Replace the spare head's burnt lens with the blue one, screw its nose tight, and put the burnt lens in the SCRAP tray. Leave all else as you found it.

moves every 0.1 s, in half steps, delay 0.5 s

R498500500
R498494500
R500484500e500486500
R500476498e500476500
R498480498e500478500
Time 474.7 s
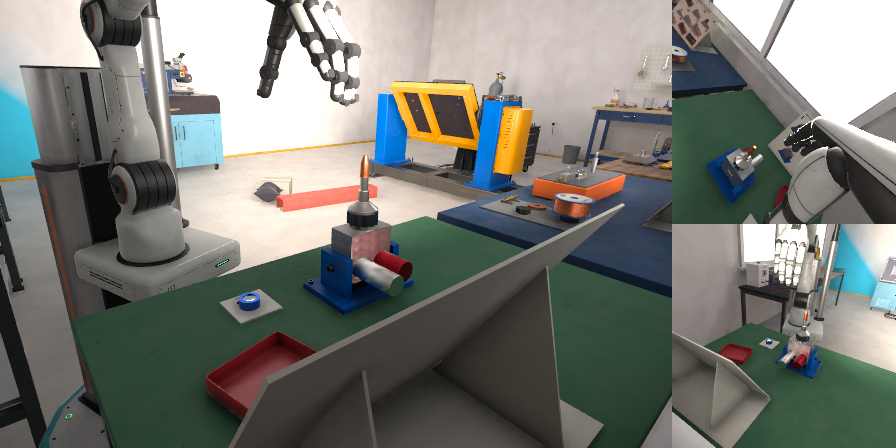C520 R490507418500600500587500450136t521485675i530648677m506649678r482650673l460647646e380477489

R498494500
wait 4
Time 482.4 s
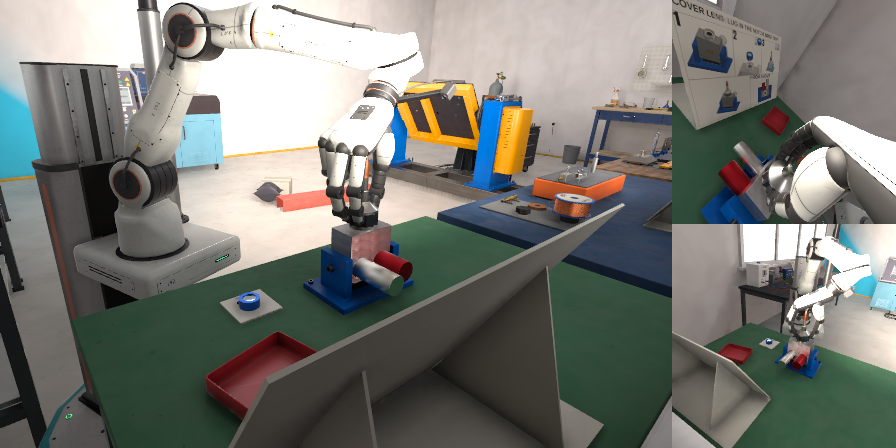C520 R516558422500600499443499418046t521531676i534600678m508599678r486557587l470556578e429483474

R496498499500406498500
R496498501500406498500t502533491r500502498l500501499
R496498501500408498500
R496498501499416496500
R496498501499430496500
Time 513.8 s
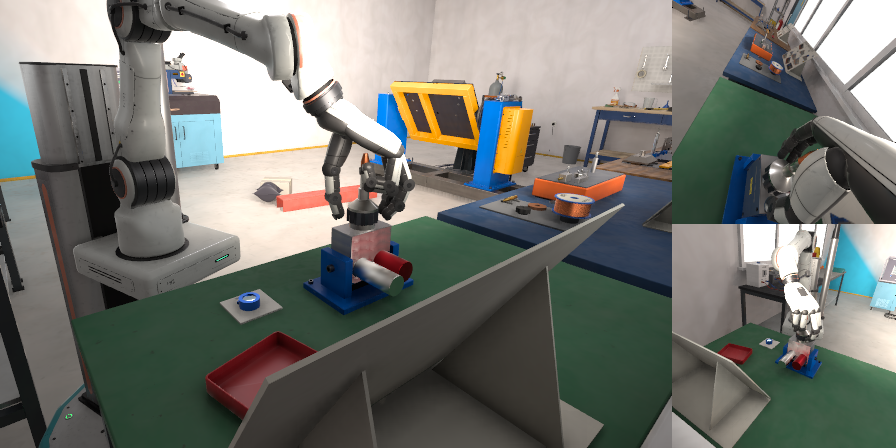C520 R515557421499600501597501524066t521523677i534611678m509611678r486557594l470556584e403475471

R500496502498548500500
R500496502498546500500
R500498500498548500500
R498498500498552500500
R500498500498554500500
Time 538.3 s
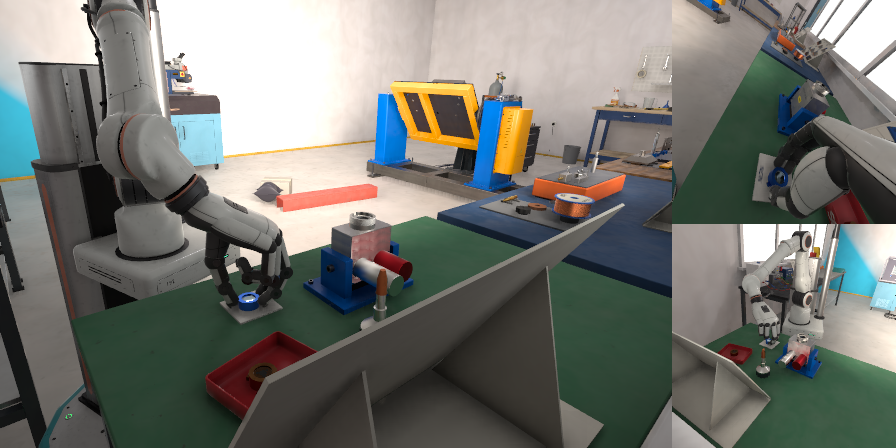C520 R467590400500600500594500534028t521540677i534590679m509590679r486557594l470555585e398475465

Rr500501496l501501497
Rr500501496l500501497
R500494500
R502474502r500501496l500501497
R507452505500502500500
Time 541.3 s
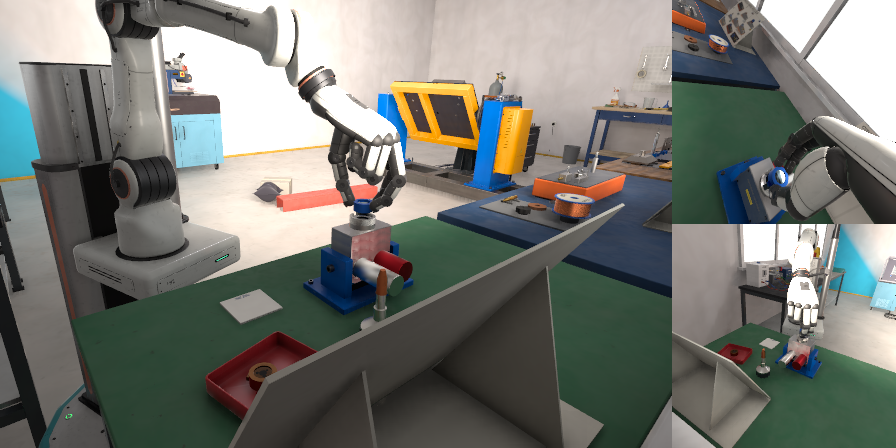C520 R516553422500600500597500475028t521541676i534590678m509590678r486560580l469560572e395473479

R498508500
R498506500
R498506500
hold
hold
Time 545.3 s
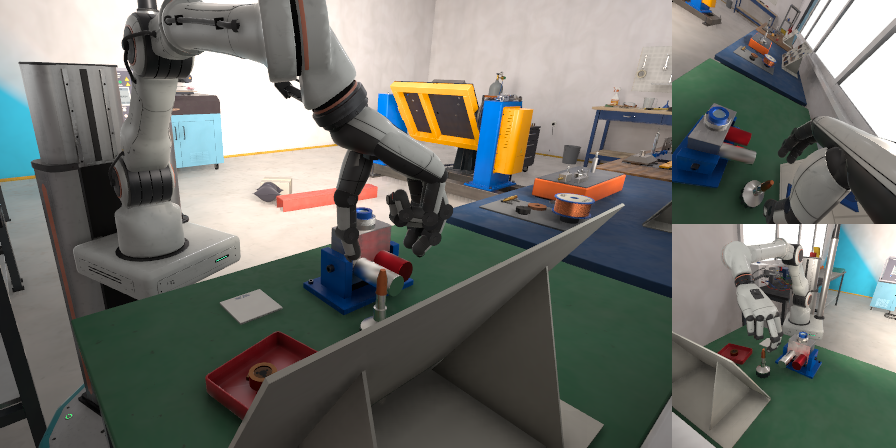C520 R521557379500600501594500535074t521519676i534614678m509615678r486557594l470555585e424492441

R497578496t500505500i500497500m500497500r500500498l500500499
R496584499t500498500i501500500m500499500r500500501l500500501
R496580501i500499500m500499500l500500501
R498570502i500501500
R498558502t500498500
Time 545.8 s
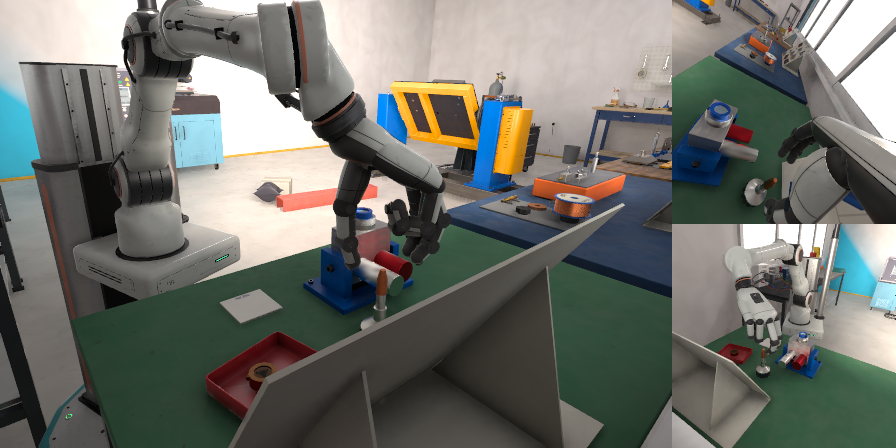C520 R521561379500600500594500534071t521521676i534613678m509614678r486557594l470555584e424492441

R498544502
R498530500
R498516500
hold
hold
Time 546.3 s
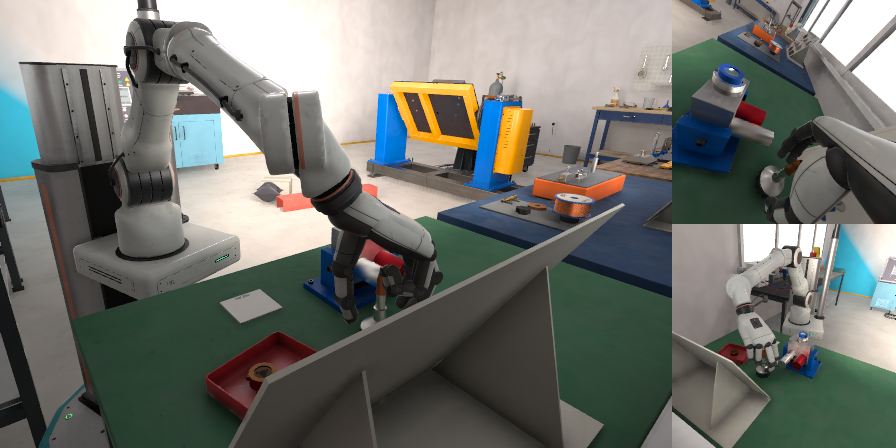C520 R521581378499600501594500534068t521522676i534612678m509612678r486557594l470556584e426494438

Rt500503500i500497500m500497500
Rt500508500i500492500m500492500
Rt500512500i500488500m500488500
Rt500511500i500488500m500488500
Rt500510500i500488500m500488500
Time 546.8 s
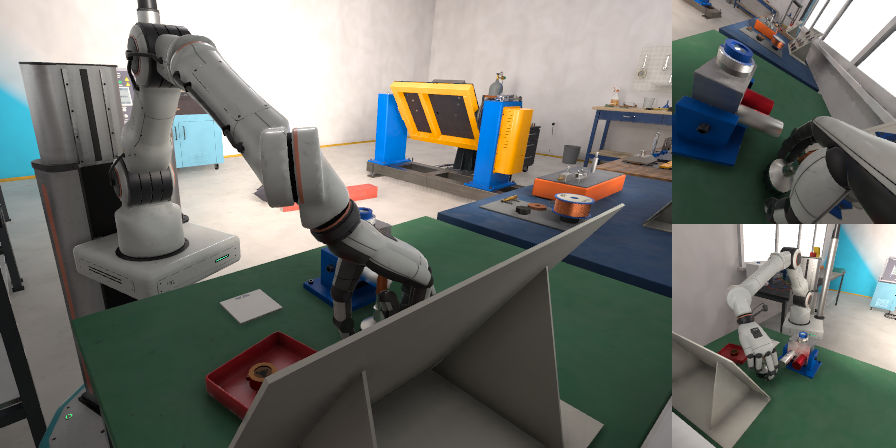C520 R521591378500600501594500534069t521521676i534612678m509612678r486557594l470555585e427496437

Rt500503499i499498499m500498499
Rt502517496i498495498m499494497r500500496l501501497
Rt503530492i498490497m499489495l501501496
Rt503532492i498486497m499486495r500500496
Rt502532492i498483497m500484495r500500496l501501496
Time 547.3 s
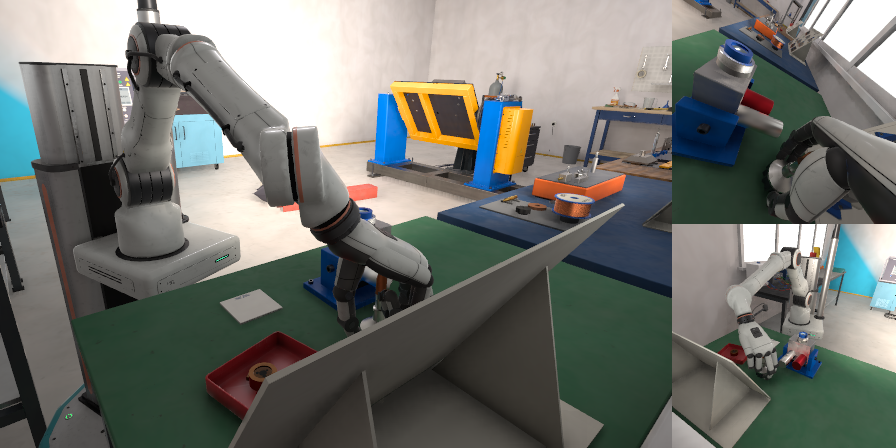C520 R521591378500600500594500534052t521530676i534603678m509603678r486557594l470555585e427495437

Ri498483496m500483495r500500496
Rr500501496l501501497
Rr500501496l500501497
R498492502
R498472502r499501496l500501497
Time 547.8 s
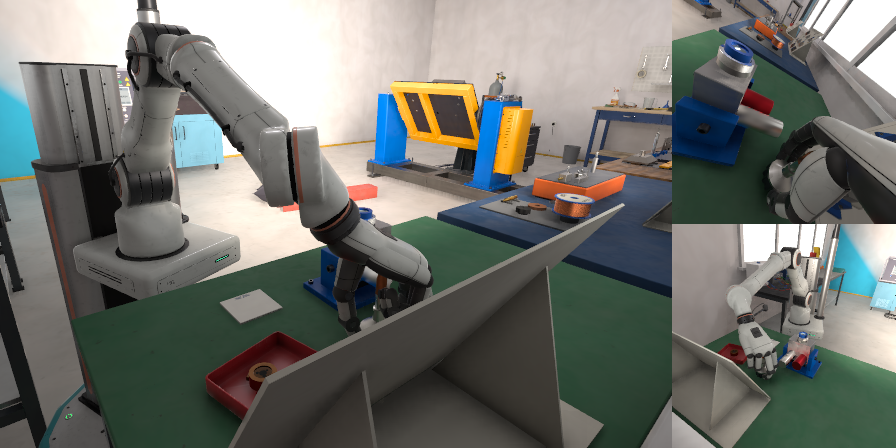C520 R521591378500600500594500534048t522532676i534601678m508601678r486557590l470556581e427495437

R500448502500498500500
R498428502500492500500r499501497l500501497
R497420506500482500500
R497416508500474500500r500502498
R497416510500466500500
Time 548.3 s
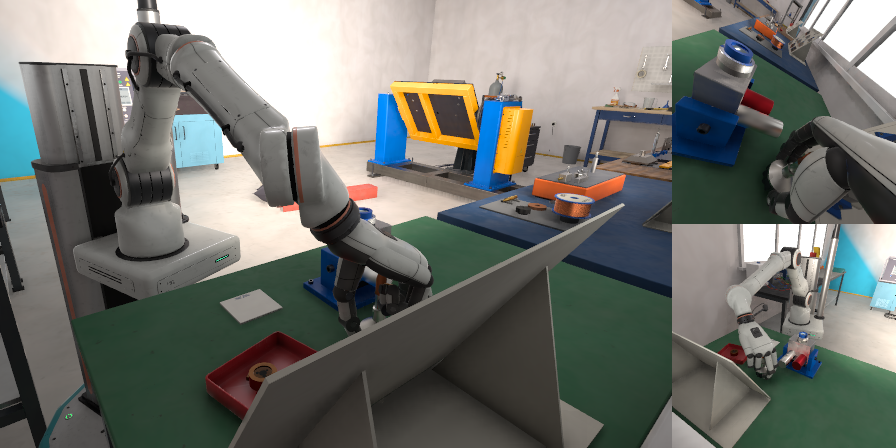C520 R521590378500600500594500534047t521532676i534600678m509600678r486558584l470558576e427495437

R498418512502464502500
R498420518502464502500
R496422529502464502500
R493430541502464502500
R493442555503464504500
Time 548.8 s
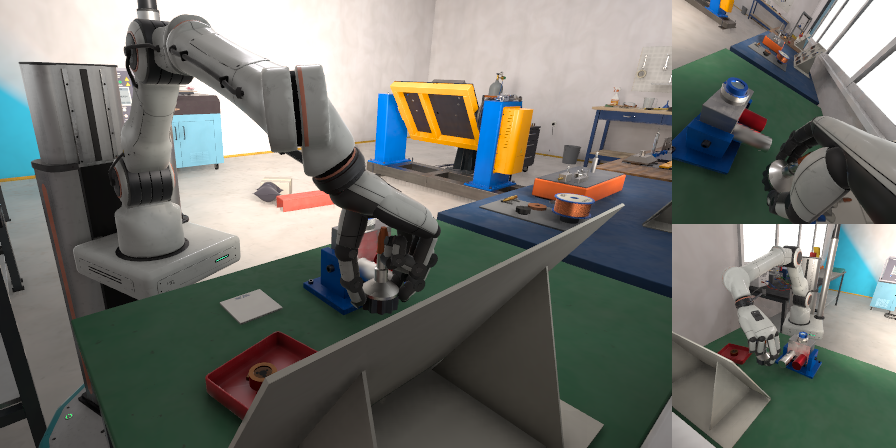C520 R521572379501600500589500545047t521532676i534600678m509600678r486559580l469559573e426494438

R493456568501464504500
R490472578501464504500
R489484582502464502500
R489492582502464502500
R489496582503464504500
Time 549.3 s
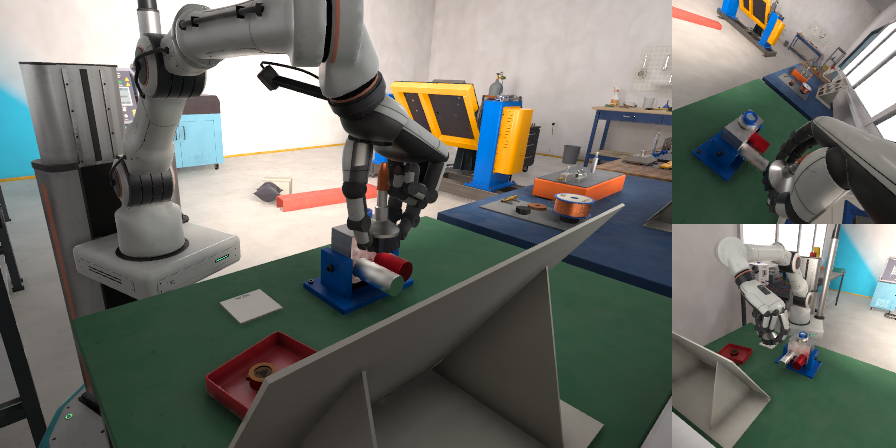C520 R520553384501600500571499570047t521531676i534600678m509600678r486560580l469559572e431500435

R491498582503464504500
R490502574503468504500
R491516556503478504500
R494530531502488502500
R498532512
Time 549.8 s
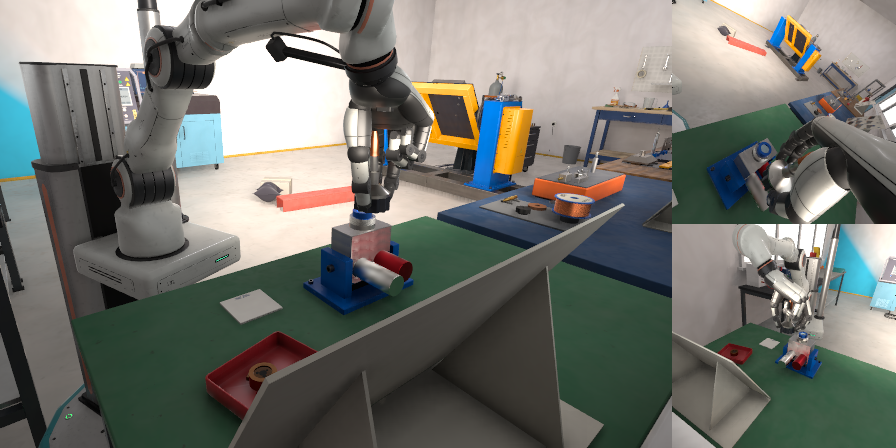C520 R518545403501600499544500590047t521532676i534600678m509600678r486560580l469559572e433495442

R499524504
R498514500
R496504501
hold
hold
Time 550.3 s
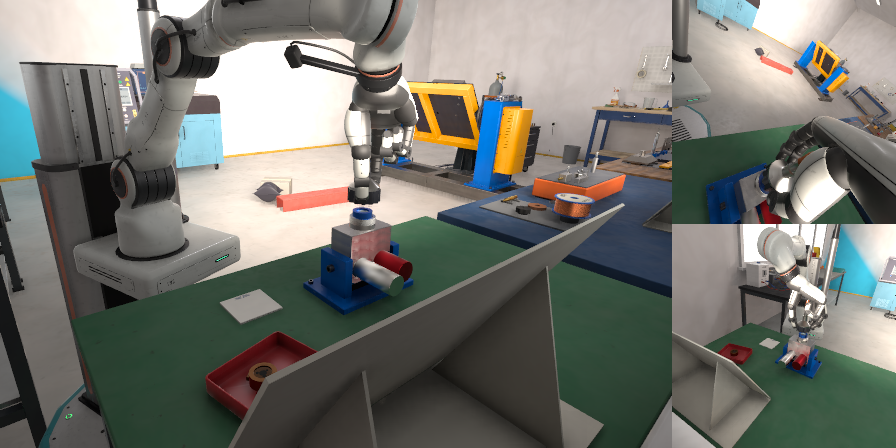C520 R516548421500600499518501598047t521532676i534600678m509600678r486560580l469559572e432491450

hold
hold
hold
R496496501
hold
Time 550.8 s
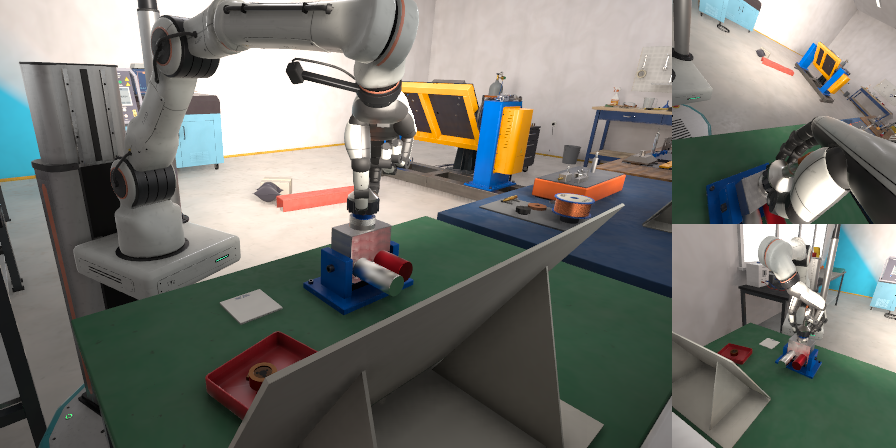C520 R516552422500600500517500598047t521532676i534600678m509600678r486560580l469559572e432491450

hold
R498498500
hold
R498500500
R500506498
R500510498
R500508500
R498502500
R498502500
R498504500
R498506500
R498506500
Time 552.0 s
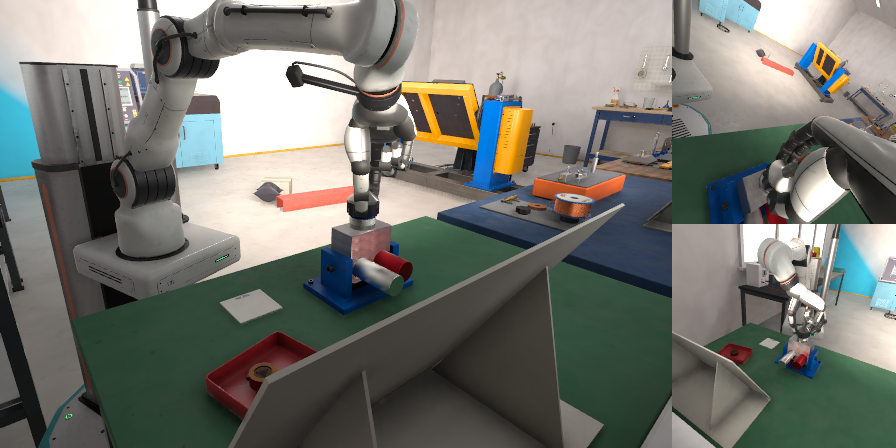C520 R516553421500600500517500598047t521532676i534600678m509600678r486560580l469559572e433491450

R498508500
R498506500
hold
hold
R496502501500516500500
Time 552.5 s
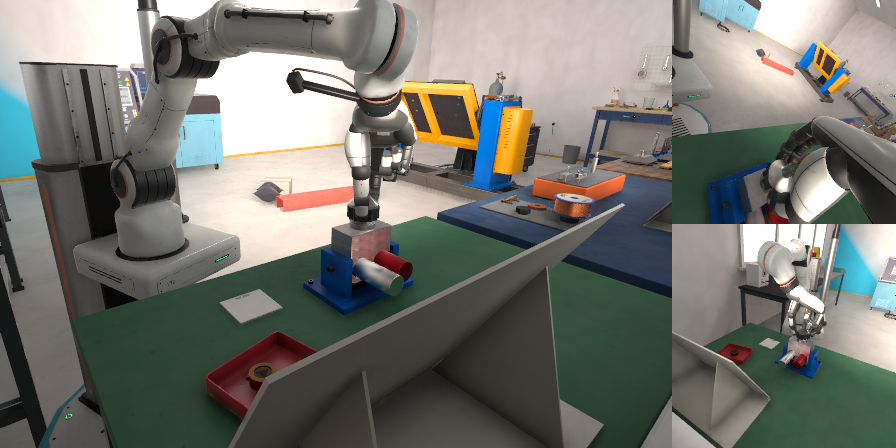C520 R516555421500600500517500598047t521532676i534600678m509600678r486560580l469559572e433492450

R494502501500534500500
R494502501500558500500
R494502501500578500500
R494502501500586498500
R496502501499588496500
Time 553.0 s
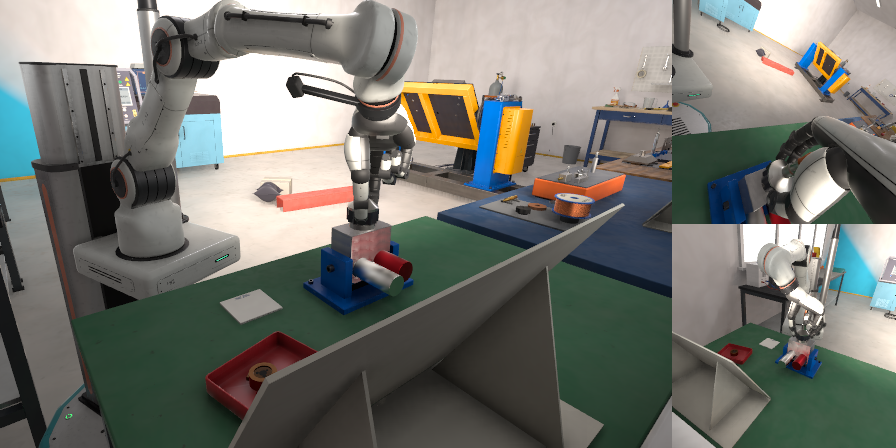C520 R516557421500600500519500598047t521531676i534600678m509600678r486560580l469559572e433492450

R496502501497586496500
R496500501498580498500
R496500503498572498500
R496500503497568496500
R496500503497560496500
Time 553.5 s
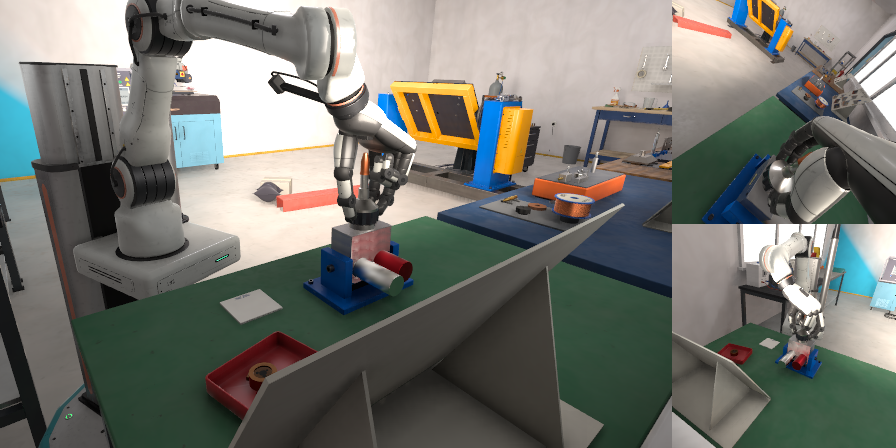C520 R516557421499600501573500568047t519531676i534600678m509600678r486560580l469559572e419481458

R496502501498552498500
R496502501498550500500
R496502503498548500500
R496502503498546500500
R496502503498548500500
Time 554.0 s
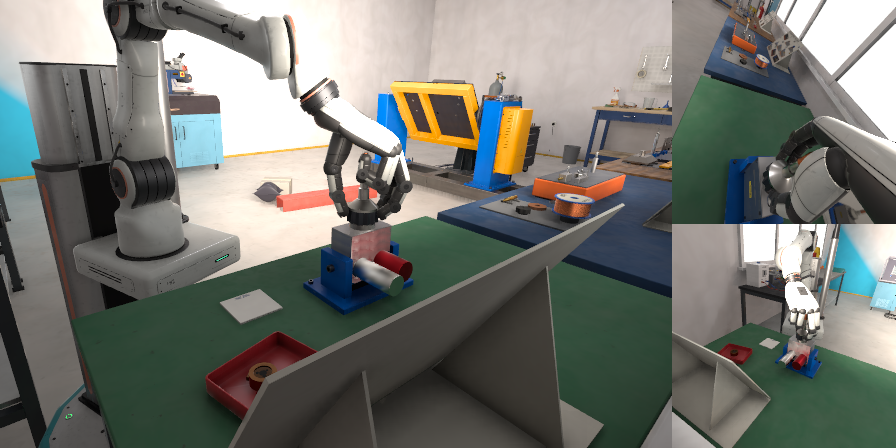C520 R516557421500600501600500504047t520532676i534600678m509601678r486560580l469559572e402474473

R498502502498548500500
R498502502498546500500
R498502500500548500500
R498502500500552500500t505532492i498485497r500501499
R498500500498558502500
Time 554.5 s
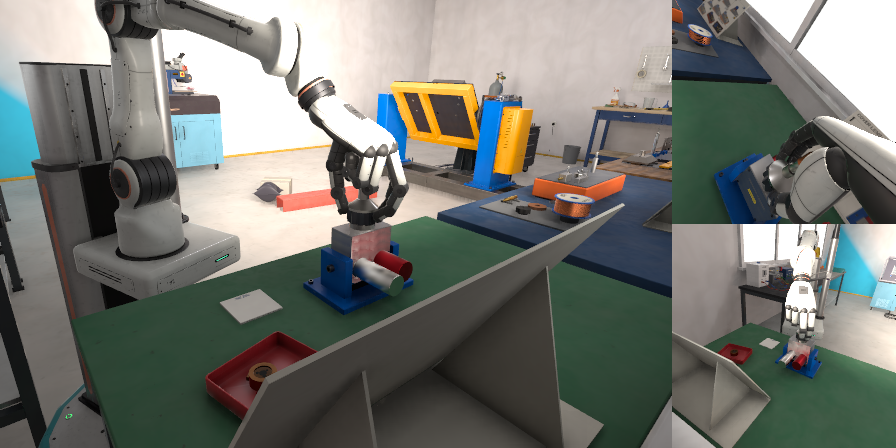C520 R516557421500600501591500459047t520532676i534600678m509601678r486560580l469559572e395473479

R498500500498560502500
R498502500500570500500
R500502500500586502500
R500500500500594502500
R500500500500596502500
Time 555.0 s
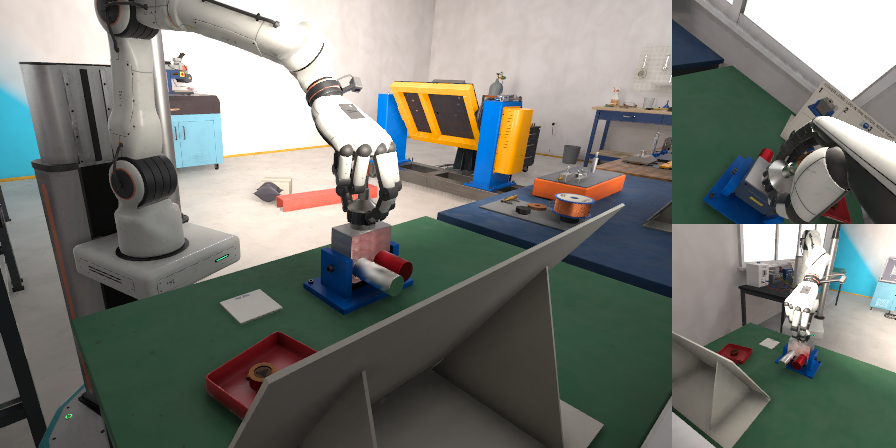C520 R515557421501600501563500422047t520532676i534600678m509600678r486561580l469559572e394473480

R500500500501594504500
R500500498501590504500
R500500498500586502500
R498500498502580502500
R498500498502574502500
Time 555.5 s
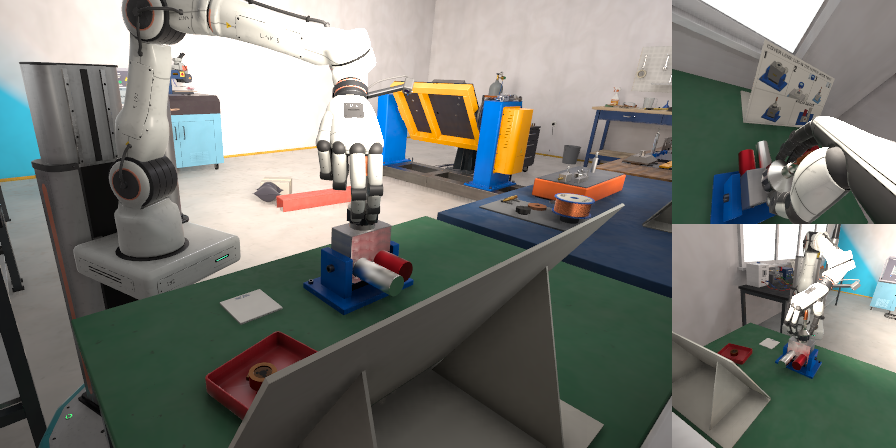C520 R515557422502600500492500400047t521531676i534600678m509600678r486561579l469559572e409475478

R498500498502566502500
R498500498502540502500
hold
hold
R498500498500500500500
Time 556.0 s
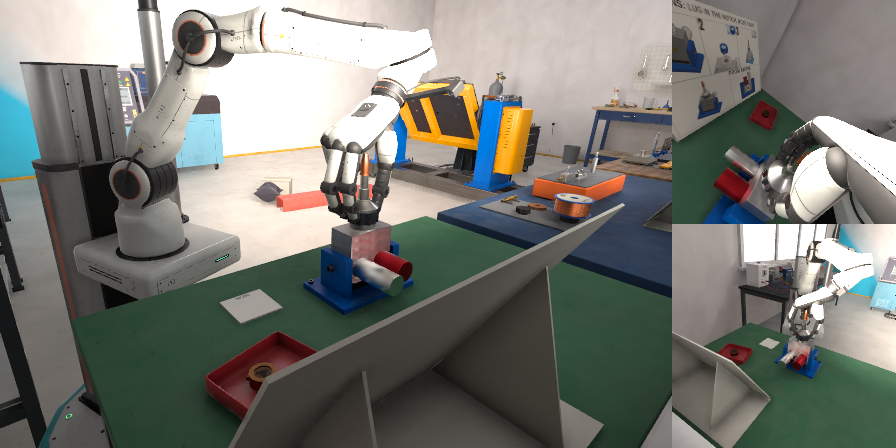C520 R516557422501600499423500437047t521531676i534600678m509600678r486561579l469559572e435486472

hold
hold
Rt503525494i498489497m500488496
Rt501508499i499496499m500496499
Rt500499500i500501500m500501500
Rt500499500i500501500m500501500
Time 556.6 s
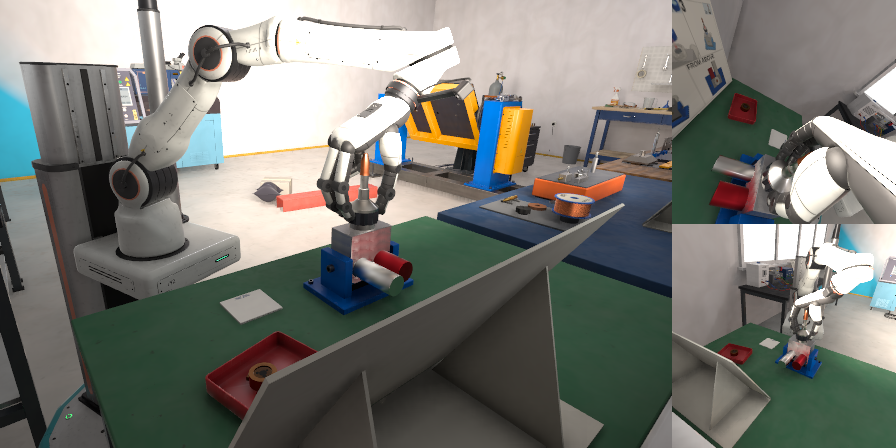C520 R516557422500600499410500457049t520530677i534600678m509601678r486561579l469559572e443493468

Rt500499500i500502500m500502500
Rt500498500i500502500m500502500
Rt501495500i500506500m500506500r500499502l500499502
Rt501492500i500508500m500508500r500496505
Rt501495500m500506500r500497508l501497507
Rr500499505l501499504
R496500499500498500500t500501500r500500504l501498508
R496498499500486500500r500500503
R498494500500468500500l501499505
R498492502500446500500r500500503
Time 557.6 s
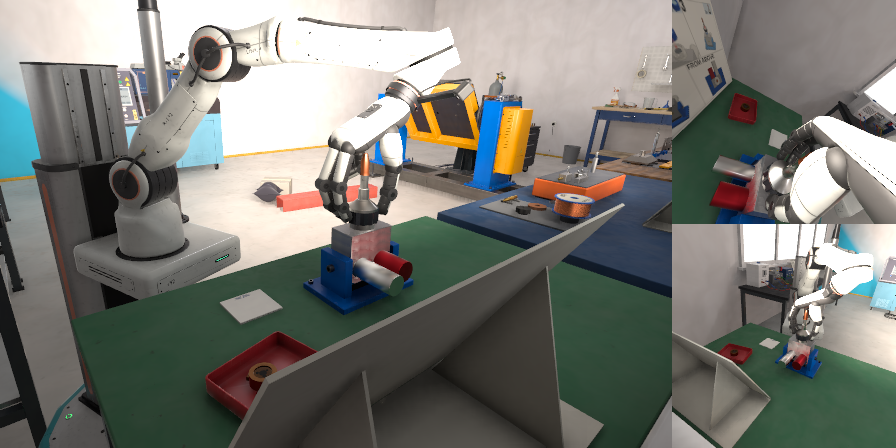C520 R516557421500600499409500457061t521524677i534607678m509608678r486559582l469558574e444493468

R498496500500428500500r500500503l500500502
R496496501500418498500r500500503l500500501
R496496501500412498500r500500503
R498494502499410496500
R498496502499408496500
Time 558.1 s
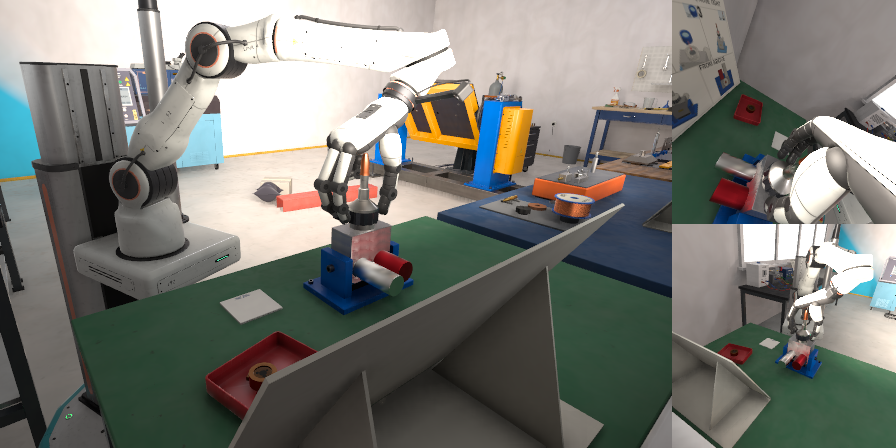C520 R516557421499600500415499447066t521523677i534610678m509610678r486557589l470556583e441491469

R496496501497408496500
R496496501497408496500
R496494501499412496500
R496494501499422496500
R496496501499438496500
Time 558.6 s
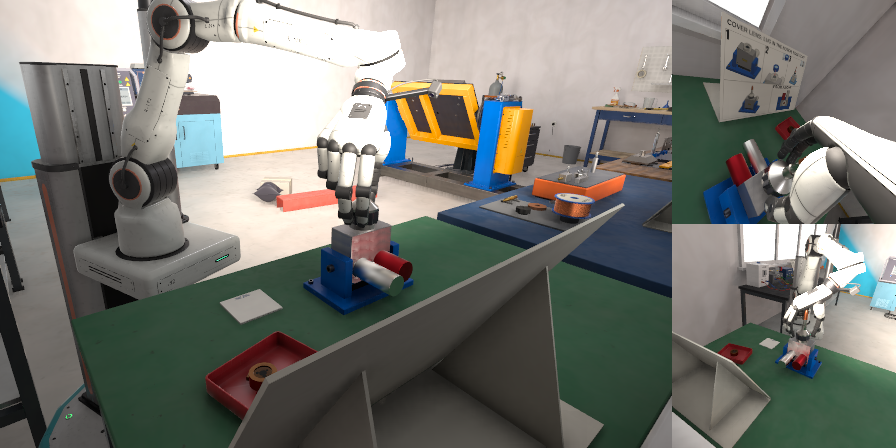C520 R516557421499600501476500403066t521523677i534610678m509610678r486557594l470556585e419478476

R498496498501448496500
R498496498501452496500
R496496499499452496500
R496498499500452498500
R498498498502452498500
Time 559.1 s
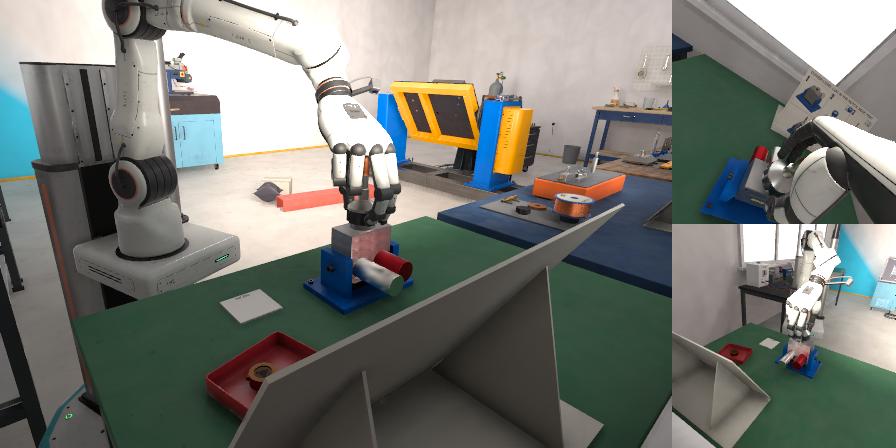C520 R516557422498600500550501414066t521523677i534610678m509610678r486557594l470556585e397473480

R500498498502454498500
R498498498502454498500
R498498498502450500500
R500496498502446500500
R500498500502444500500
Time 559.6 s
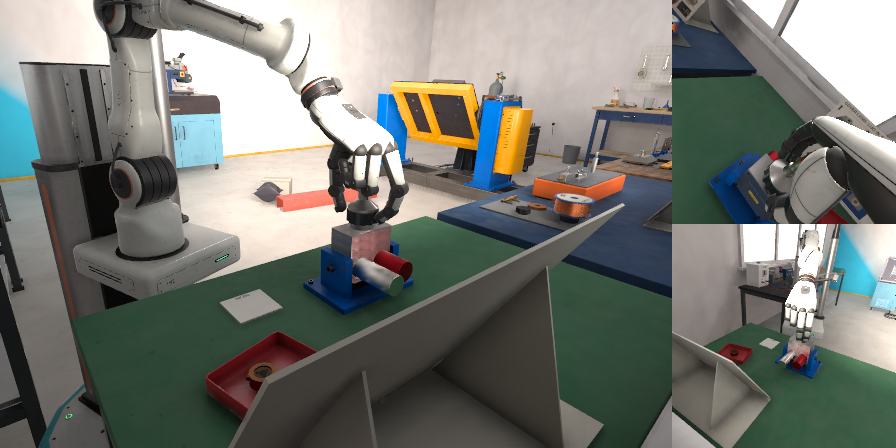C520 R515557422499600499588500452066t521523677i534610678m509610678r486557594l470556585e394473480

R498498500502444500500
R498500498502436500500
R500500498504426499500
R500500500504420501500
R498498500502414502500
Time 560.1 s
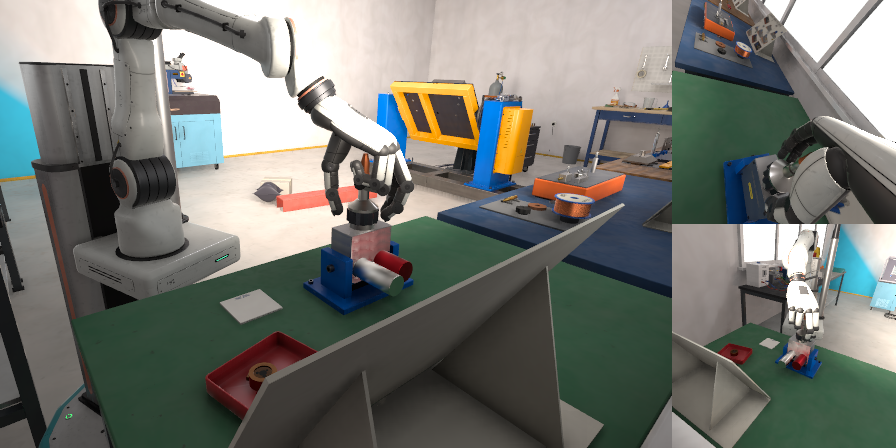C520 R515557421499600499600500497066t521523677i534610678m509610678r486557594l470556585e399473476

R498498500502412502500
R500500500503414504500
R500500500503418504500
R500500500503440504500t500506500i500494500m500494500
R500500500503472506500t500511500i500489500m500488500
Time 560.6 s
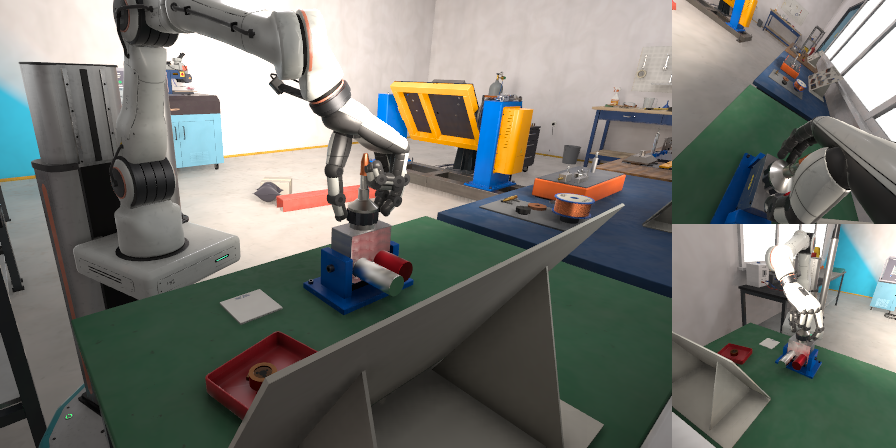C520 R515557421501600499582500558066t521523677i534610678m509610678r486557594l470556585e412478464

Rt500512500i500488500m500487500
Rt500511500i500488500m500487500
Rt500504499i499498499m500497498
R496500501500500500500t502517496i499493498m500492496r500500496l501500497
Rt503529492i498488496m500487494
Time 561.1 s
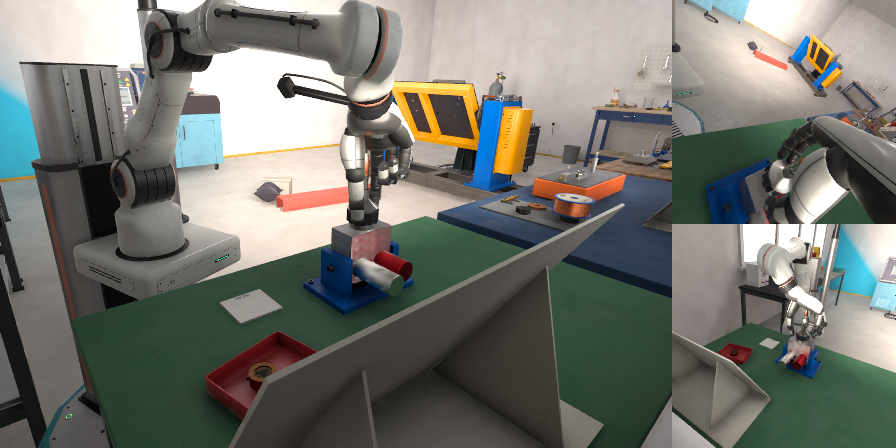C520 R516556421502600499521500598064t521524677i534609678m509609678r486557594l470556585e430490451

Rt503532491i498486496m499484494r500500496l501501496
R498498500500508500500t503533491i498484496m499482494r500500496l501501496
R498498500500522500500r500500496
R496498501500544500500r499500496l501501497
R496498501500568498500r499501496l500501497
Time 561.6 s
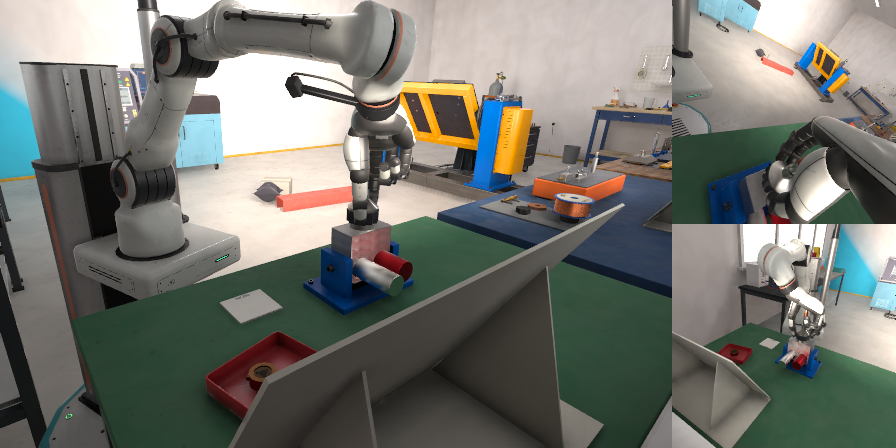C520 R516556422500600500518500598049t521530677i534600678m509601679r486557594l470556585e432491450

R496498501500582498500
R496498501500588498500m500483495r500501496l500501497
R496498501499588496500
R496498501497582496500r500501497l500501497
R496498501497576496500
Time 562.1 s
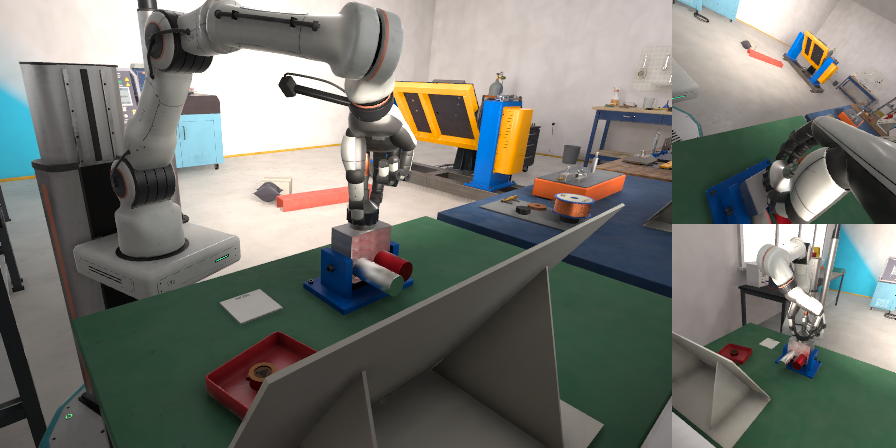C520 R516557421499600500535500594046t521532676i534600678m508601678r486557587l470557578e428488452

R496498501496570497500r500502498l500501498
R498498500496564497500
R498498500498556498500
R496498501498550498500r499502499
R496498501498550500500
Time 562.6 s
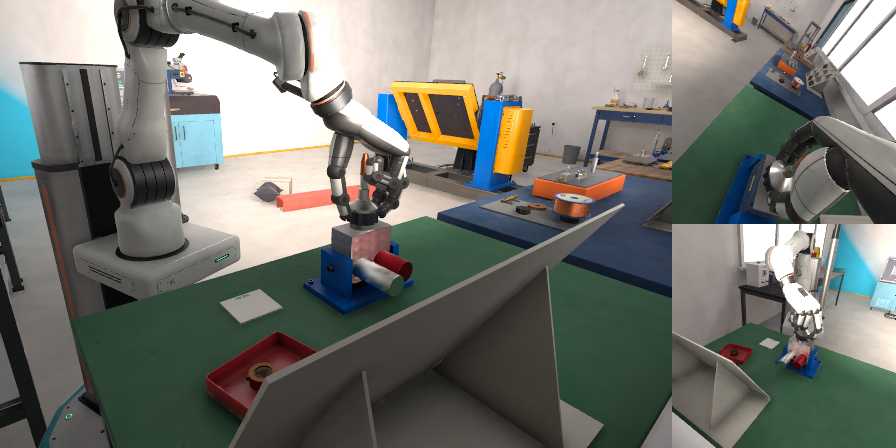C520 R516557421499600502588500548046t521533676i534600678m508601678r486558582l470558574e409477466

R498498500498548500500
R498498500498548500500
R498498500498548500500
R498498500498546500500
R498498500498546500500
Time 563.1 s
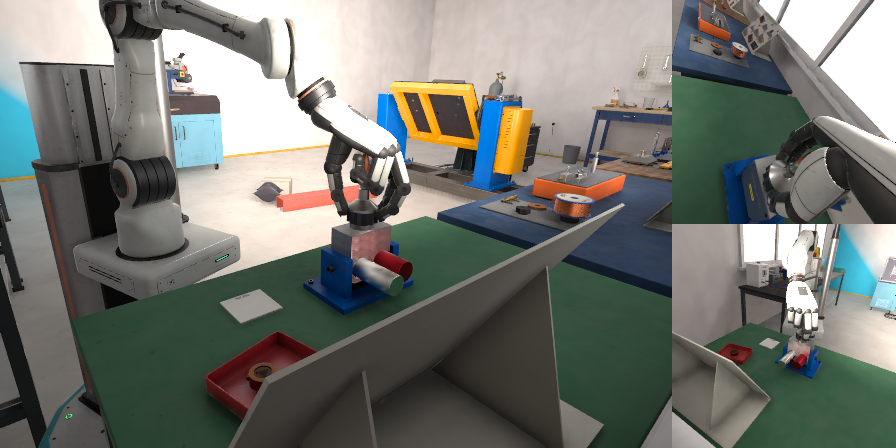C520 R516557422500600501599500484046t521533676i534600678m508601678r486560580l469560572e397473477

R498498500498552500500
R498498500500556500500
R498498498500558502500
R498498498498566502500
R498498500498580502500
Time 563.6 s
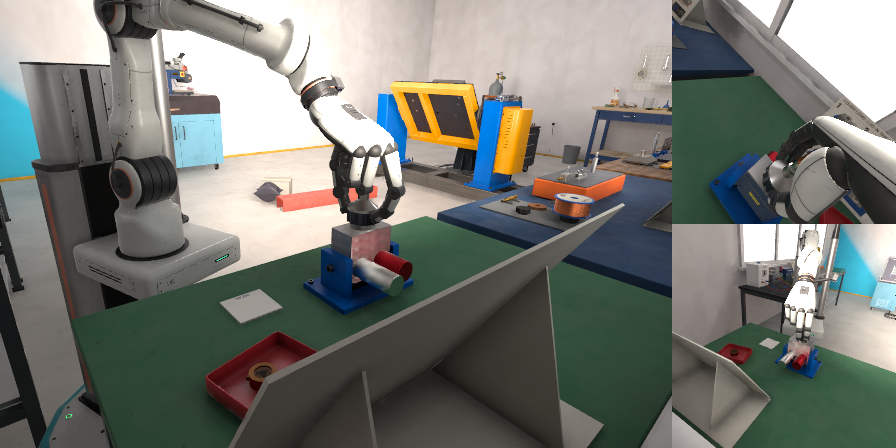C520 R516557422500600501584500446046t521533676i534600678m508601678r486561579l469560572e394473480

R498498498500592502500
R498498498500594502500
R498498498500594502500
R498498498500592502500
R498498498503590504500
